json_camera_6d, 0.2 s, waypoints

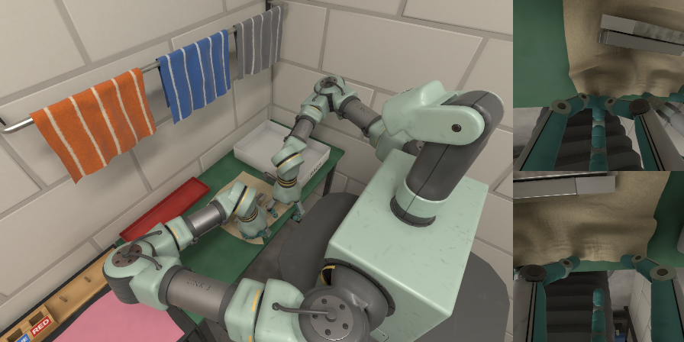R 102 139 946, 6 71 70, 95 -26 19, 63, tips 0 -38 146, 37 22 147, -33 19 146. L 9 199 882, 22 55 81, -2 -82 57, 0, tips 0 8 143, 6 -3 143, -4 -2 143. Base. Camera 1625, -3 -70 -72
{"right": {"position": [0.102, 0.139, 0.946], "rotation": [-0.312, -0.651, 0.693, 0.948, -0.256, 0.186], "gripper": 0.063, "thumb": [0.000, -0.038, 0.146], "index": [0.037, 0.022, 0.147], "middle": [-0.033, 0.019, 0.146]}, "left": {"position": [0.009, 0.199, 0.882], "rotation": [-0.975, 0.141, 0.171, -0.020, -0.823, 0.568], "gripper": 0.000, "thumb": [0.000, 0.008, 0.143], "index": [0.006, -0.003, 0.143], "middle": [-0.004, -0.002, 0.143]}, "base": [0.000, 0.000, 0.000]}

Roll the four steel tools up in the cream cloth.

{"right": {"position": [0.105, 0.128, 0.942], "rotation": [-0.456, -0.603, 0.654, 0.888, -0.359, 0.288], "gripper": 0.059, "thumb": [0.000, -0.038, 0.147], "index": [0.036, 0.020, 0.146], "middle": [-0.033, 0.019, 0.147]}, "left": {"position": [0.009, 0.199, 0.882], "rotation": [-0.975, 0.141, 0.170, -0.020, -0.823, 0.567], "gripper": 0.033, "thumb": [0.000, -0.016, 0.126], "index": [-0.024, 0.014, 0.114], "middle": [0.025, 0.015, 0.114]}, "base": [0.000, 0.000, 0.000]}
